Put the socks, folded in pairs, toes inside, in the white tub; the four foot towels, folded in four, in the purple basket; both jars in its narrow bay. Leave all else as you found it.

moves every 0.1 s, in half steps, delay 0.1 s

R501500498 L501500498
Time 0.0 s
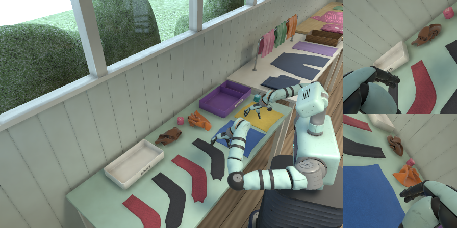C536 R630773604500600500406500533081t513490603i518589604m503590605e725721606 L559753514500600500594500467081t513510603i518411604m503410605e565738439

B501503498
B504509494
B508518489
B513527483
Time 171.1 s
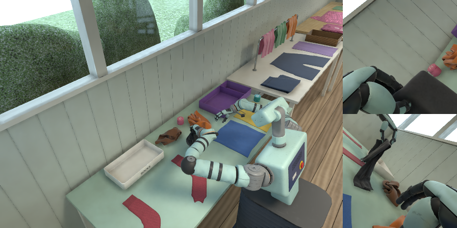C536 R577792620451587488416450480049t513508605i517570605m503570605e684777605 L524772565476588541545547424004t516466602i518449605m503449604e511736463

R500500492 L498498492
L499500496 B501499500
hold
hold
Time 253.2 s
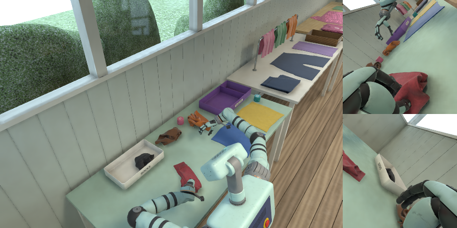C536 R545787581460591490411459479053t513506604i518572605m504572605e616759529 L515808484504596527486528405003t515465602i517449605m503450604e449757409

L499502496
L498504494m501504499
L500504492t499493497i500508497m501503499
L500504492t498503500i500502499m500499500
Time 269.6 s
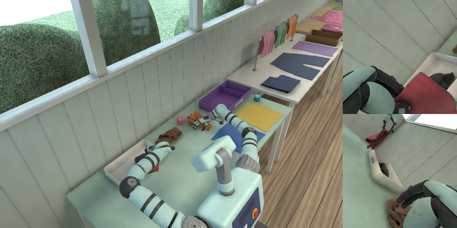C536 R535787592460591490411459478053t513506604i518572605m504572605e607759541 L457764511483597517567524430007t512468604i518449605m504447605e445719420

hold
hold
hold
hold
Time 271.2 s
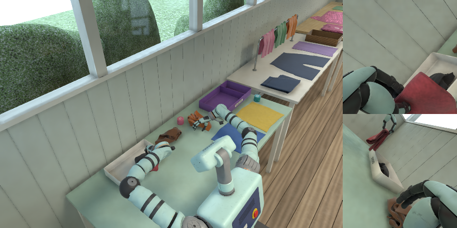C536 R535787592460591490411459478053t513506604i518572605m504572605e607759541 L457764511483597517567524430007t512468604i518449605m504447605e445719420

hold
L474496496502494501500
L445494496503490503500
L436494494503490505500
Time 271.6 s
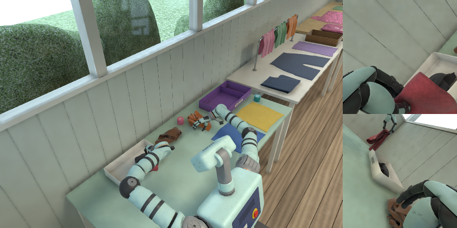C536 R535787592460591490411459478053t513506604i518572605m504572605e607759541 L455764511483597518568525431007t512468604i518449605m504447605e445719420

L439496495505488505500
L441496497505488505500
L444496500505490505500
L445496502503490505500
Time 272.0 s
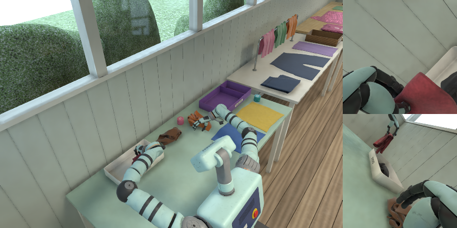C536 R535787592460591490411459478053t513506604i518572605m504572605e607759541 L441763510478596519573529438007t511468604i518449605m504447605e442721417

L445498502503490505500
L447498503506490507500
L450498505506492507500
L453500508503492505500
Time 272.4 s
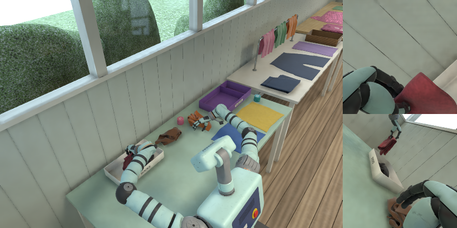C536 R535787592460591490411459478053t513506604i518572605m504572605e607759541 L428762511473594520576533444007t511468604i518449605m504447605e441724416

L454500512503492505500
L454500514506492507500
L455500516506492509500e508508516
L453502518504494509500
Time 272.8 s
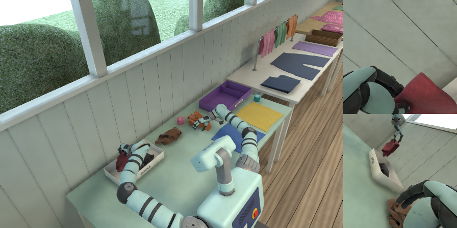C536 R535787592460591490411459478053t513506604i518572605m504572605e607759541 L417762515468593521578538450007t511468604i519449605m504447605e442727419

L454502520504494509500
L456504522506492509500
L456504522506494509500
L459506519506494509500
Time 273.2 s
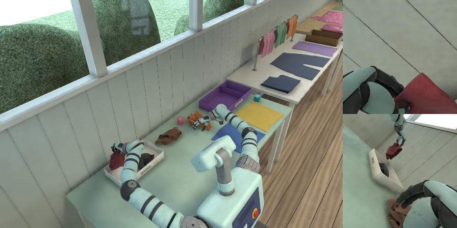C536 R535787592460591490411459478053t513506604i518572605m504572605e607759541 L406763520462590521578544456007t511468604i519449605m504447605e444730424

L463506518504494509500
L469506514
L476508512503500503500
L482510509503500503500
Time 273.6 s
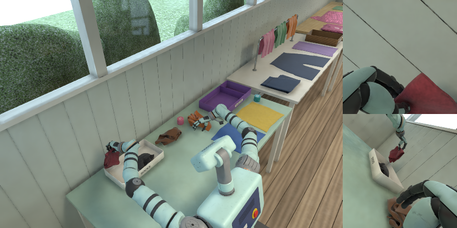C536 R535787592460591490411459478053t513506604i518572605m504572605e607759541 L398764524457588522578548459007t511468604i518449605m504447605e448734431

L483514506
L485520506
L487524505
L488526503
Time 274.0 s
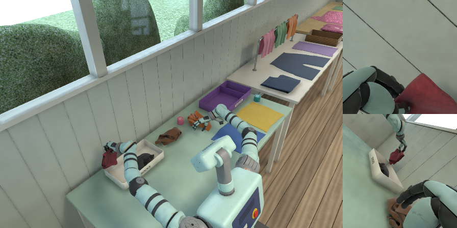C536 R535787592460591490411459478053t513506604i518572605m504572605e607759541 L394767526456587523577550460007t511468604i518449605m504447605e451738435

L492528502
L496526501
L496522499
L499522496
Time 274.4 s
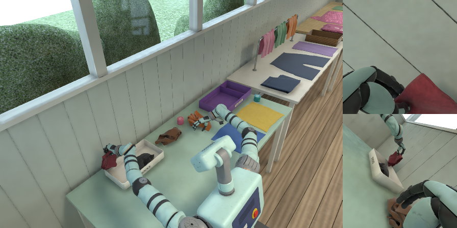C536 R535787592460591490411459478053t513506604i518572605m504572605e607759541 L391773528456587523577550460007t511468604i518449605m504447605e454743438

L503520495
L507518494
L511516493499500498500
L510516491
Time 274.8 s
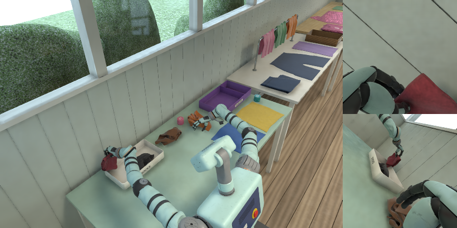C536 R535787592460591490411459478053t513506604i518572605m504572605e607759541 L392778528455587523577550460007t511468604i518449605m504447605e454745438

L510516491499500498500
L512516491e493498496
L514516490499500498500
L516516490
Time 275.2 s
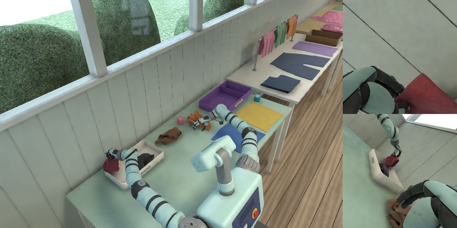C536 R535787592460591490411459478053t513506604i518572605m504572605e607759541 L394782527457587522577549460007t511468604i518449605m504447605e452745436

L518518489499500498500
L519518487
L521514486499500498500
L512508491
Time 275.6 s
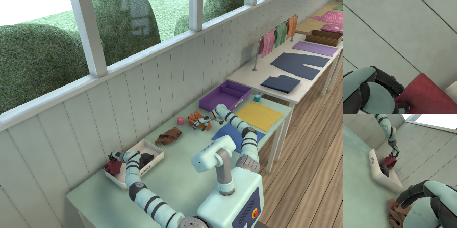C536 R535787592460591490411459478053t513506604i518572605m504572605e607759541 L398786525458588522578548459007t511468604i518449605m504447605e449745433

hold
L501500498
hold
hold
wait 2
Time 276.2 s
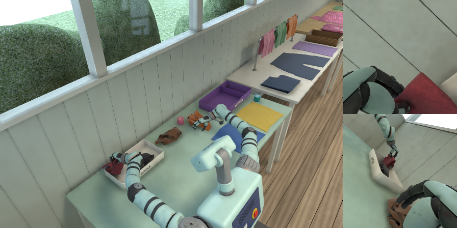C536 R535787592460591490411459478053t513506604i518572605m504572605e607759541 L399787524458588522578547459007t511468604i518449605m504447605e448745432

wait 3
L511506493
L521514486
L523516484499500498500
L521516486
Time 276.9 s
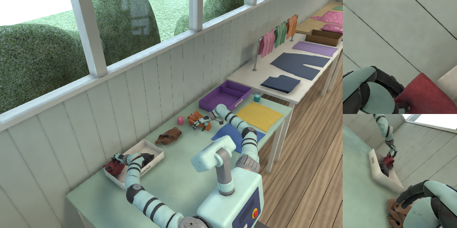C536 R535787592460591490411459478053t513506604i518572605m504572605e607759541 L402789522458588522578547459007t511468604i518449605m504447605e447745430

L521516486499498498500
L521516486499498496500e497498495
L519514487e497496497
L517514487497500497500
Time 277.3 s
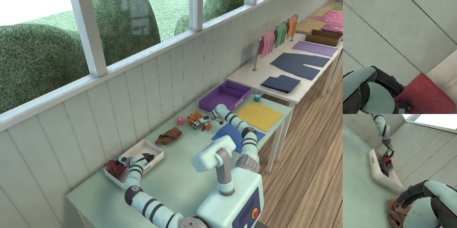C536 R535787592460591490411459478053t513506604i518572605m504572605e607759541 L406792520460589521579545459007t511468604i518449605m504447605e445746428

L520516489
L520516489499500496500
L518514489496500493500
L518514489496500493500
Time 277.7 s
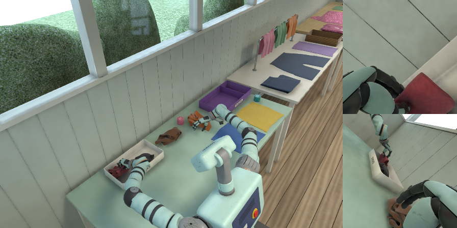C536 R535787592460591490411459478053t513506604i518572605m504572605e607759541 L411796518463591519581542459007t511468604i518450605m504447605e444746427

L516514490496500493500
L516514490496500491500
L514516490496500491500
L510516491496500491500
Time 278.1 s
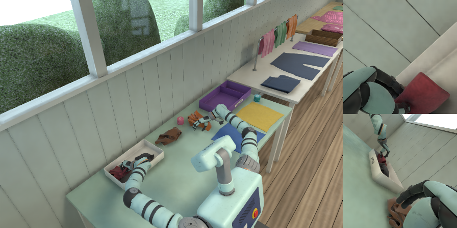C536 R535787592460591490411459478053t513506604i518572605m504572605e607759541 L415799516468593516583536457007t511468604i518450605m504448605e444747426

L509516494496500491500
L507514496496500493500
L505514497496500493500
L505514495496500491500t504483493
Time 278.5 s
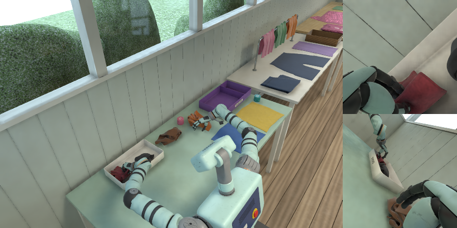C536 R535787592460591490411459478053t513506604i518572605m504572605e607759541 L417803515474596513585529456007t511468604i518450605m504448605e444748426

L503516497497500488500
L501514498497500490500
L501508498497500495500
L501504498
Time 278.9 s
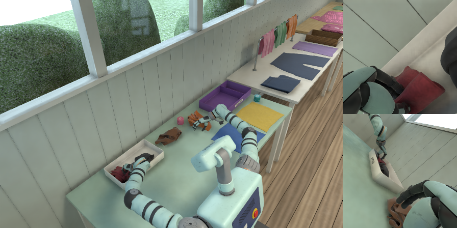C536 R535787592460591490411459478053t513506604i518572605m504572605e607759541 L417806515481598510587522455007t511468604i518450605m504448605e444749427

hold
hold
L499502498499500496500
L501504498498500494500
L501504498496500493500t503488495i499508497m500505498
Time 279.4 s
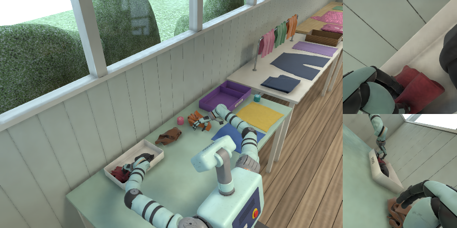C536 R535787592460591490411459478053t513506604i518572605m504572605e607759541 L417807515483598509587519455007t511468604i518450605m504448605e444750427

L501502498496500493500t502498499i499502499m500501500
L501502498497500495500t502506500i499496500m500498500
L501502498497500495500m500498501
L501500498498500494500t502508501i500493501m500495501
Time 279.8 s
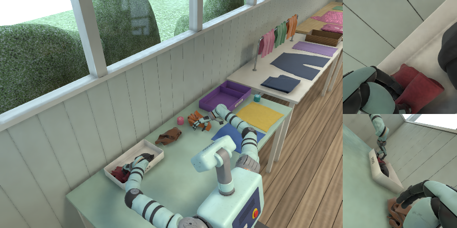C536 R535787592460591490411459478053t513506604i518572605m504572605e607759541 L418807515487599506588514454011t511472604i518449605m504448605e445750428

L501498496498500494500
L503496495498500494500t501508500i500494500m499493500
L503494497497500497500t500502500i500499500m499496500
L503492497497500497500t500502500i500497500m499494500
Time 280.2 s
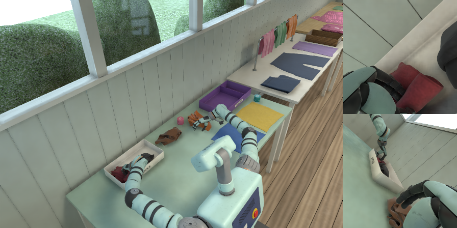C536 R535787592460591490411459478053t513506604i518572605m504572605e607759541 L418807514492600505588509454024t513480605i518442605m504443606e445749428

L501490498m500498500
L501486496t500502500i500497500
L501480496e498482501
L501472498t500502500i500498500m500499500
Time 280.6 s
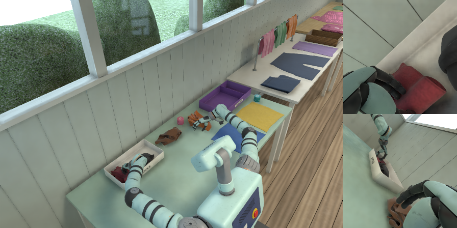C536 R535787592460591490411459478053t513506604i518572605m504572605e607759541 L419805514493600503588507454030t513482605i518440605m503438605e445748428

L501464498
L501458498t500502500i500498500m500498500
L501460496
L503460495t500502500i500498500m500498500
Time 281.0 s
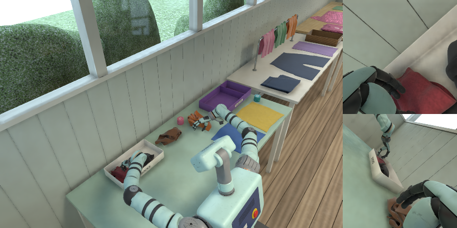C536 R535787592460591490411459478053t513506604i518572605m504572605e607759541 L419797514493600503588507454033t513483605i518438605m503437606e444743427

L506460492500502500500
L512460489501506502500t500502500i500498500
L515458486503508503500m500499500
L520458482503512503500t500502500m500498500
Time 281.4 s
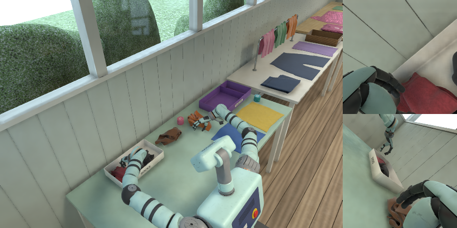C536 R535787592460591490411459478053t513506604i518572605m504572605e607759541 L420788513493600504587508452037t513485605i518436605m503436606e443738425

L524456481503514503500i500499500
L527454478503514505500t500502500i500498500
L529454476503516505500t500502500m501498500
L530452473503518505500e488470464
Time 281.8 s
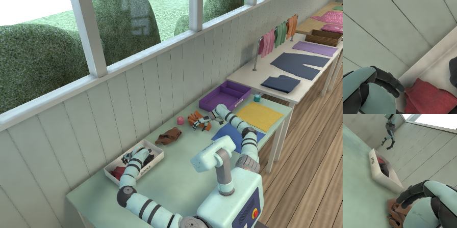C536 R535787592460591490411459478053t513506604i518572605m504572605e607759541 L425778509489599507582513444041t513487605i518434605m503434606e440733418

L530454473503518505500i500499500e491470465
L520472482502512501500e494484479
hold
L499502498500500500500
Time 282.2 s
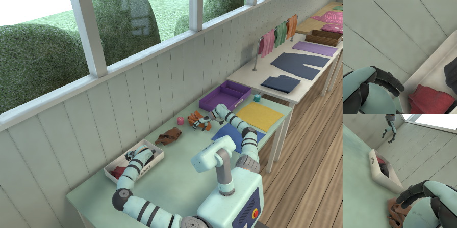C536 R535787592460591490411459478053t513506604i518572605m504572605e607759541 L431769505487598512574518435043t513488605i518433605m504432606e438727411

hold
L501500498
hold
hold
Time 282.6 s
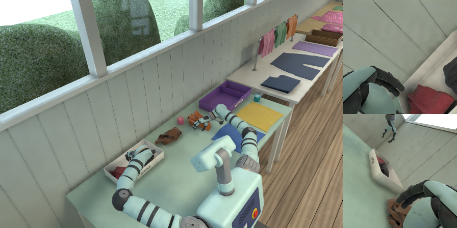C536 R535787592460591490411459478053t513506604i518572605m504572605e607759541 L431769505487598512574518435043t513488605i518433605m504432606e438727411

R475486482503498497500i500501500e494504502
R448472466507496496500m500501500e490508503
R440468462509494496500e482512503
R440470462509494496500t500499500i500501500e477508506
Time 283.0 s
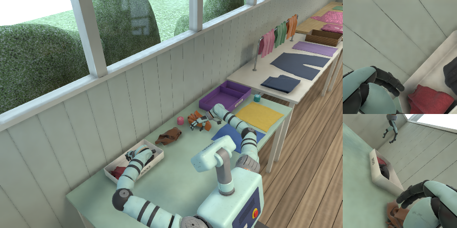C536 R529784589462592492411461476053t513506604i518572605m504572605e606760541 L431769505487598512574518435043t513488605i518433605m504432606e438727411

R441472464509496496500
R441476464509496496500i500501500m500501500
R441478464510494497500
R441482464508494498500i500501500
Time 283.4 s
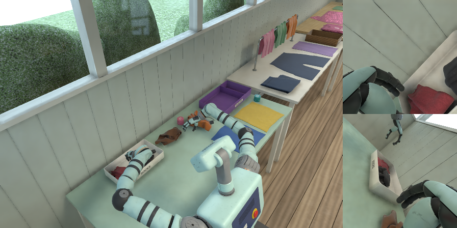C536 R516778581466594497411467470055t513506604i518573605m504573605e601760542 L431769505487598512574518435043t513488605i518433605m504432606e438727411

R443484465508494500500
R441488466510494499500t500499500
R441492466508494500500
R443494465508492500500i500501500m500501500
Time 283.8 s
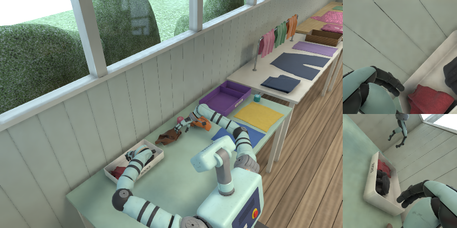C536 R503775574468595502412471464056t513505604i518574605m504574605e593759544 L431769505487598512574518435043t513488605i518433605m504432606e438727411

R444496467508494500500
R442498468508494500500t500499500
R444502467509494502500
R444504469509494502500
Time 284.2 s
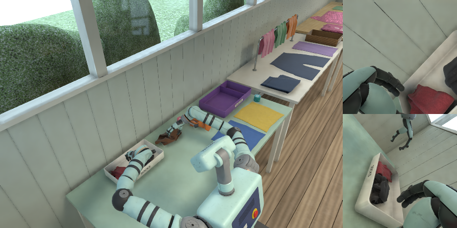C536 R490774567468595506413474457057t513505604i518574605m504574605e583760544 L431769505487598512574518435043t513488605i518433605m504432606e438727411

R444504469509492502500
R444506469509492502500
R442508470509494502500
R442510470509494502500t500499500i500501500m500501500
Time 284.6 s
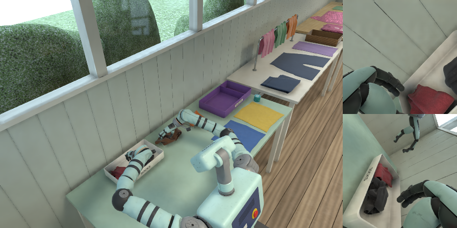C536 R477776561467594510416476451058t512504604i518574605m504574605e573761543 L431769505487598512574518435043t513488605i518433605m504432606e438727411

R444514469509494502500
R445516471507492502500
R445518471507492504500
R445520471509494504500
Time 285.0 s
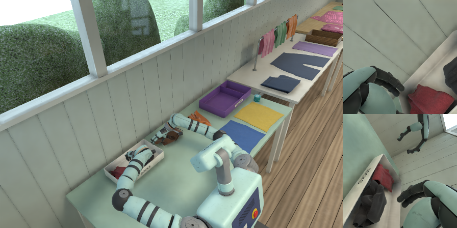C536 R463779555466593514419478445059t513504604i518575605m504575605e561763541 L431769505487598512574518435043t513488605i518433605m504432606e438727411

R445522473507494504500
R450522474507494504500
R471514483505496503500
R492504494
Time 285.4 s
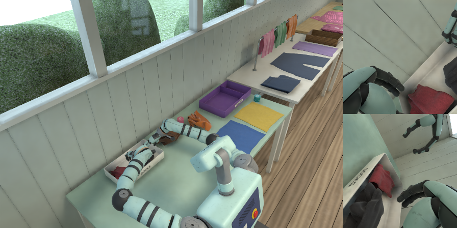C536 R451784549462591517423479439059t513504604i518575605m504575605e551765536 L431769505487598512574518435043t513488605i518433605m504432606e438727411

hold
hold
hold
hold
hold
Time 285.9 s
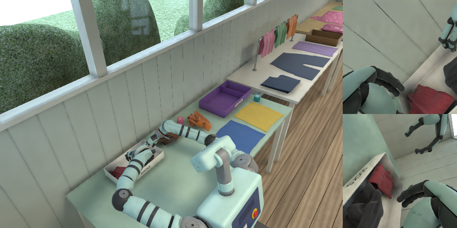C536 R450784548462591517424479439059t513504604i518575605m504575605e550765535 L431769505487598512574518435043t513488605i518433605m504432606e438727411

R502498499
hold
R502500499
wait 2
R494516500502496499500t500499500i500501500m500501500
R488532503503494497500t500498500i500502500m500502500
R485538504503494497500
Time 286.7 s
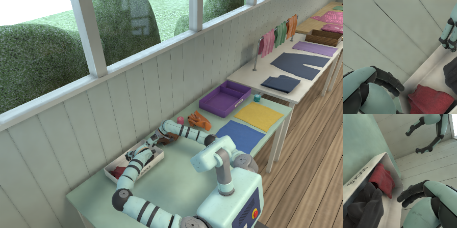C536 R449786549462591517424480438059t512503604i518575605m504575605e549765535 L431769505487598512574518435043t513488605i518433605m504432606e438727411

R486536502503494497500
R488532501t500498500i500501500m500501500
R490530503501496498500i500501500m500501500
R492530502
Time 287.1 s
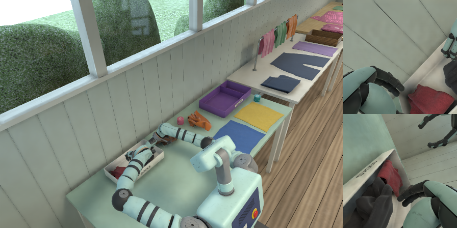C536 R446794550463591517427482434063t512502604i518577605m504577605e543767531 L431769505487598512574518435043t513488605i518433605m504432606e438727411

R494526502504498499500
R496524501504500499500
R498522499
R499522498501500498500
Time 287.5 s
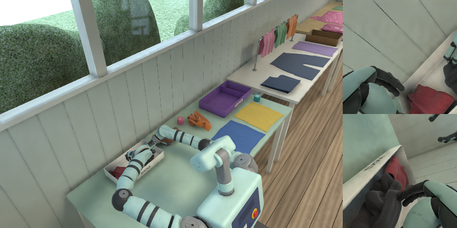C536 R444800551464592518428484433065t512501604i518578605m504578605e540768529 L431769505487598512574518435043t513488605i518433605m504432606e438727411

R500522500
R500520500
R499516498
R499516498
